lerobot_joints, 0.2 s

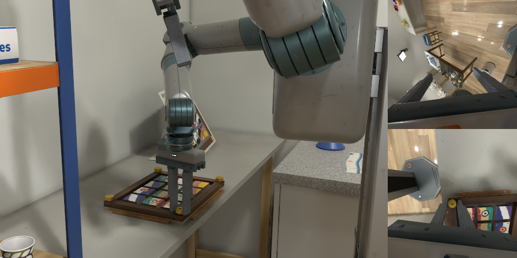R joints 87 28 -128 130 59 -63 -138, 385 -131 43, 0 0 -100, 94 -35 0, 31. L joints 157 16 -134 132 150 -99 75, 273 262 518, -41 65 -64, -1 -70 -71, 128. Torso joints 877. Base. Camera 35 999 539, 26 -94 -23, -96 -27 1
{"right_j1.pos": 86.5, "right_j2.pos": 27.8, "right_j3.pos": -127.7, "right_j4.pos": 130.4, "right_j5.pos": 59.4, "right_j6.pos": -63.3, "right_j7.pos": -138.2, "right_grip.pos": 24, "left_j1.pos": 156.9, "left_j2.pos": 16.3, "left_j3.pos": -134.4, "left_j4.pos": 132.1, "left_j5.pos": 150.2, "left_j6.pos": -98.6, "left_j7.pos": 75.4, "left_grip.pos": 100, "t1.pos": 876.6, "forward.pos": 0.0, "left.pos": 0.0, "turn_left.pos": 0.0}

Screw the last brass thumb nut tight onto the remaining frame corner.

{"right_j1.pos": 81.1, "right_j2.pos": 30.8, "right_j3.pos": -120.7, "right_j4.pos": 130.3, "right_j5.pos": 59.5, "right_j6.pos": -69.6, "right_j7.pos": -106.8, "right_grip.pos": 0, "left_j1.pos": 156.9, "left_j2.pos": 16.3, "left_j3.pos": -134.4, "left_j4.pos": 132.1, "left_j5.pos": 150.2, "left_j6.pos": -98.6, "left_j7.pos": 75.4, "left_grip.pos": 100, "t1.pos": 876.5, "forward.pos": 0.0, "left.pos": -0.1, "turn_left.pos": 0.0}
